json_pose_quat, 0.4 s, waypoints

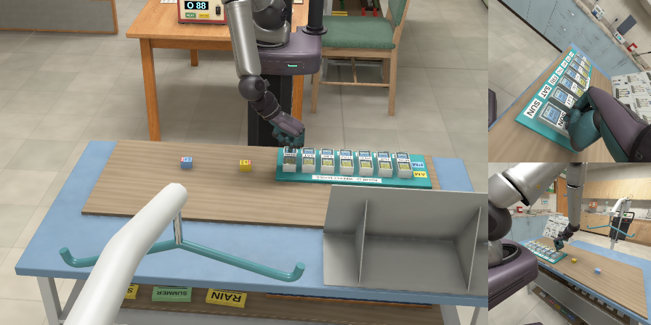R 458 99 76, 0 0 -100, 0 100 0, 0, tips 21 44 80, 17 47 124, 6 44 75, -10 40 66, -22 38 60. Base. Camera 1992 136 1037, -83 -9 -55, -11 99 0
{"arm": {"position": [0.458, 0.099, 0.076], "rotation": [0.001, 0.002, -1.000, 0.000], "gripper": 0.000, "thumb": [0.021, 0.044, 0.080], "index": [0.017, 0.047, 0.124], "middle": [0.006, 0.044, 0.075], "ring": [-0.010, 0.040, 0.066], "little": [-0.022, 0.038, 0.060]}, "base": [0.000, 0.000, 0.000]}

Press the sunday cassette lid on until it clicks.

{"arm": {"position": [0.447, 0.099, 0.141], "index": [0.017, 0.048, 0.124]}}
